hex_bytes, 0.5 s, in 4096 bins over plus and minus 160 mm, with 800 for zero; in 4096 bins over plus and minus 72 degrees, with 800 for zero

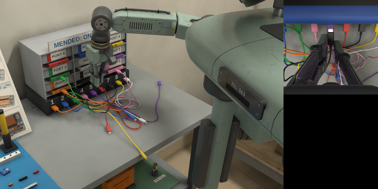R -148 632 1139, -11 99 12, 75 0 67, 12. Base. Camera 737, 1 52 85, 100 -2 0

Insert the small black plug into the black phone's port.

8417FF83C800800800FFC800800800
